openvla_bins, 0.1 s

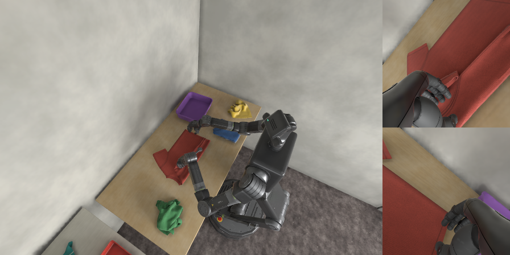R 13 38 1625, 0 60 80, -86 -40 30, 30, tips 15 24 124, 21 69 125, 4 69 125, -12 70 122, -28 72 110. L -32 282 1447, 17 73 67, 68 40 -61, 30, tips 15 -24 124, 21 -69 126, 4 -70 125, -13 -70 122, -28 -72 109. Base. Camera 1383, 0 -60 -80

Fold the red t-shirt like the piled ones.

128 128 128 128 128 128 80 128 128 128 128 128 128 128 128 128 128 128 128 128 128 128 127 130 133 128 128 128 81 128 128 128 128 128 128 128 128 128 128 128 128 128 128 128 128 128 128
